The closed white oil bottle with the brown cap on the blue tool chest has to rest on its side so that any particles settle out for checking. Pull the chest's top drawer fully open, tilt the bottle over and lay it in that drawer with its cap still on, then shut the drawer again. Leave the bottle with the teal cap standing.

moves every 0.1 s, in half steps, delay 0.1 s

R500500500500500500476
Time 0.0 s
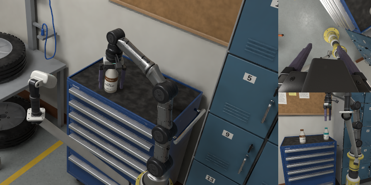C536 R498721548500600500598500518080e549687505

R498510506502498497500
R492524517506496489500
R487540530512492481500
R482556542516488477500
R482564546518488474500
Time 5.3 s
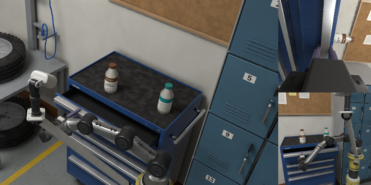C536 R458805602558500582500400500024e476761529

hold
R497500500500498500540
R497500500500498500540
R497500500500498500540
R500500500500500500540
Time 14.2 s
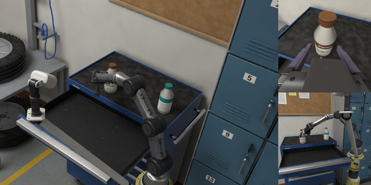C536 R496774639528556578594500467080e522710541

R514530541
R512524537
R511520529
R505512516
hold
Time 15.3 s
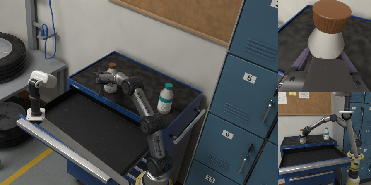C536 R499781650527556578594500467071e521715547

R500500500500500500490
R500500500500500500490
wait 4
R500478497
R498456493
R495442494
R496450492
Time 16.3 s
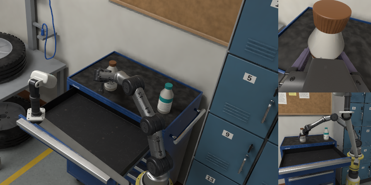C536 R499774648527556578594500467071e522712545

R498468496
R498488499
hold
hold
R490502487492502504500
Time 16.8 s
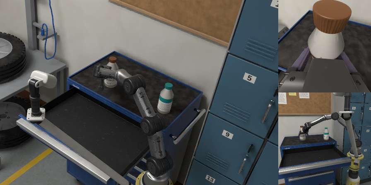C536 R498770648527556578594500467071e523711544

R481506470484502508500
R470508454477504513500
R465510445471506515500
R458512440468504515500
R457512438466504517500
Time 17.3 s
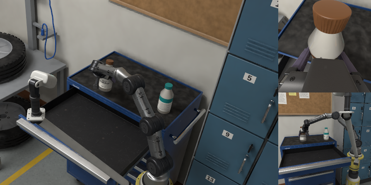C536 R490773635522575562593503463071e521709542

R458512437466504517500
R458512437466504517500
R458510437466506517500
R458510437466506517500
R458510437466504517500
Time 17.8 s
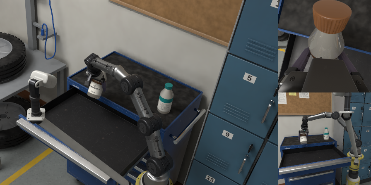C536 R478776618510594534590505457071e519710542

R458508437466504517500
R458508437466506517500
R458508437466506517500
R459508435466506517500
R459508435466506517500
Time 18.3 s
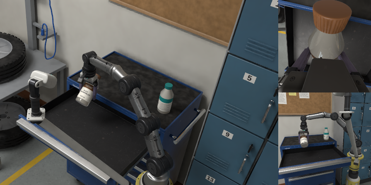C536 R466779600495600502587505452071e517712544

R458506437466504517500
R458506437466504517500
R460508438466506517500
R460518441465506516500
R463538446468506515500
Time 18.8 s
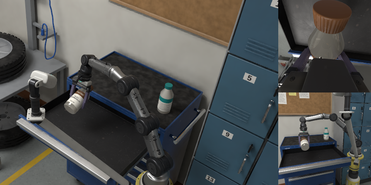C536 R454782582479594472584503446071e515715546

R470560454469504514500
R481582472475504513500
R494598488483504509500
R499592494491502505500
R500580500496500502500
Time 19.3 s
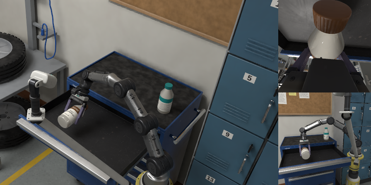C536 R449804575468583454582500443071e512724552

R502566501
R502550501
R502536501500502500500
R500524500
R500512500
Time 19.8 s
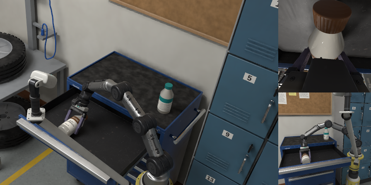C536 R449818575468583454582500443071e510730555

hold
hold
hold
R500500500500500500510
hold
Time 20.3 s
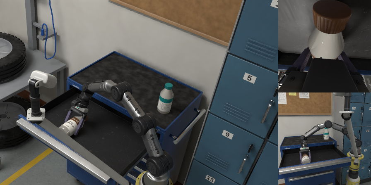C536 R449818575468583454582500443080e510730555

hold
hold
hold
hold
hold
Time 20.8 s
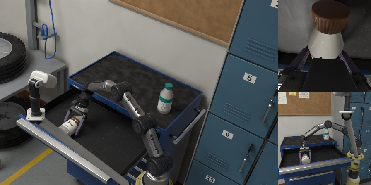C536 R449818575468583454582500443080e510730555

R500476500
R498450496
R488430486504498498500
R479426471508500493500
R464436452513500490500
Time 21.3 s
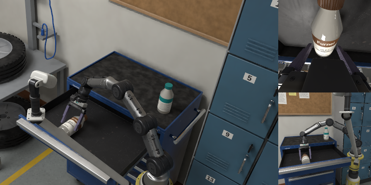C536 R447804572470585457582500443080e511722550

R451450436517500488500
R444462426518500486500
R443468423520500488500
R440476420517500488500
R439484419516500490500
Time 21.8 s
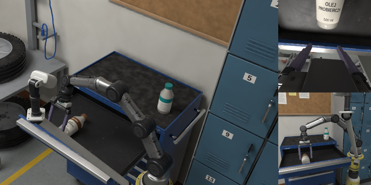C536 R432794552481594472582500443080e503715532

R438498421512500491500
R441514423506500495500
R454542442505500497500
R470562464
R490568490
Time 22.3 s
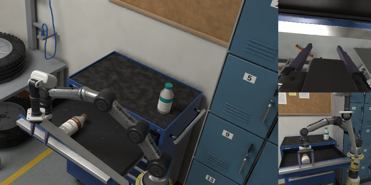C536 R418801535486597480582500443080e492721522

R509560512500500500500
R519536528
R526514538
R537502554503500500500
R552502573506500495500
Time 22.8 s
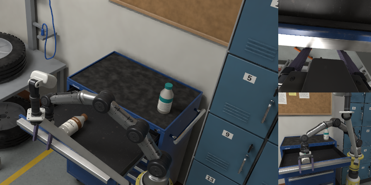C536 R423810542486597480582500443080e494723526

R562502589509500495500
R564502593509500495500
R566502597511500493500
R567500596509500492500
R569500597508500493500
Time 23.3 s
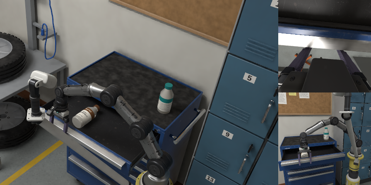C536 R440810566492599488582500443080e501721536

R568500599509500495500
R566500597509500495500
R567500596509500495500
R566500597511500493500
R566500594509500492500
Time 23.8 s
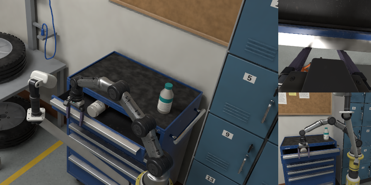C536 R458810592498600497582500443080e508722546

R559498584506500495500
R550498572504500498500
R544498564
R540498559
R533498549
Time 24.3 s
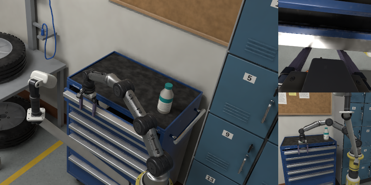C536 R471810611500600499582500443080e513726556

R524498537
R519498528
R514498524
R506500512
hold
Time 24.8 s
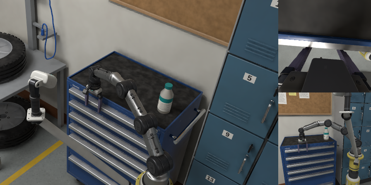C536 R475810617500600499582500443080e515729560

hold
R491496488
R481488470
R467470451
R460450444
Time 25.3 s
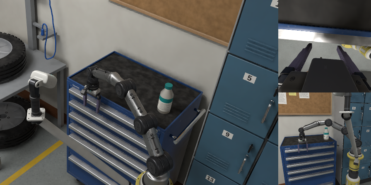C536 R471807611500600500582500443080e514725556

R462434448
R470430457
R479442468
R486460479
R493482489
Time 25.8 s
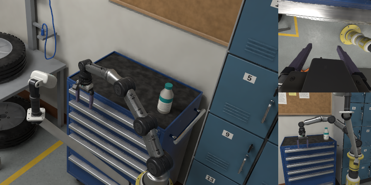C536 R464791601500600500582500443080e513718547

hold
hold
R500500500
hold
hold
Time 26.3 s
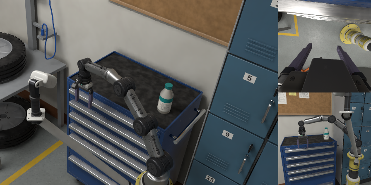C536 R463790600500600500582500443080e512718547

hold
hold
hold
hold
hold
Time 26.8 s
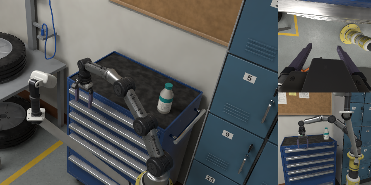C536 R463790600500600500582500443080e512718547

done
